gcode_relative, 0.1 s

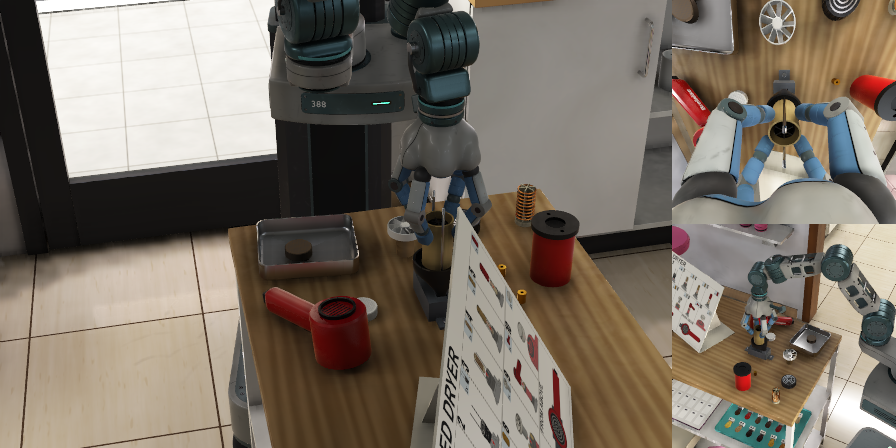R 635 160 137, 0 0 -100, 54 84 0, 42, tips 0 -30 157, 33 0 157, 0 32 157, -33 0 157. Base. Camera 1844 56 901, -84 -2 -53, -1 100 -3

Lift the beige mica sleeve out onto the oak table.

G91 G1 X0.0 Y0.0 Z0.0 A0.0 B0.0 C0.0 S34.6
M100 (thumb) 0.0 1.1 0.3
M100 (index) -1.0 0.0 0.0
M100 (ring) 1.0 0.0 0.0
